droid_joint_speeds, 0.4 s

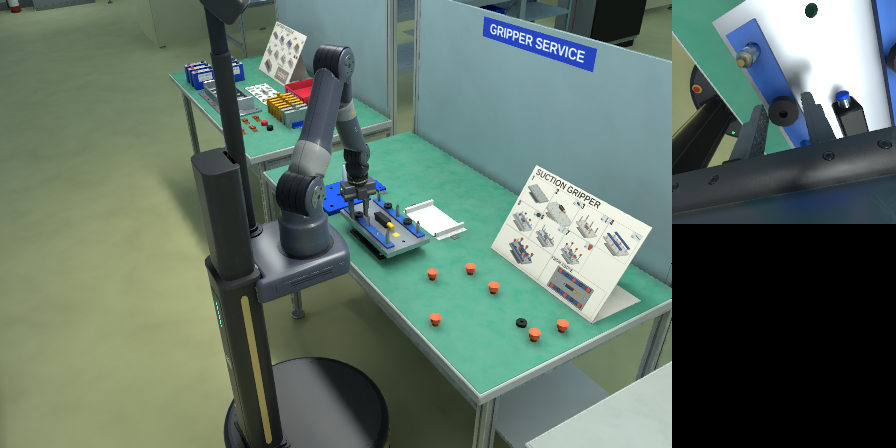R joints -32 40 116 0 24 131, 332 168 90, 0 0 -100, 99 -16 0, 37. Torso joints 582. Base. Camera -480 -1325 1140, 37 76 -54, 88 -47 -5

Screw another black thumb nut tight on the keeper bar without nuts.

[0.00, 0.00, 0.00, 0.00, 0.00, -2.13, 0.66, 0.000, 0.000, 0.000, 0.000]
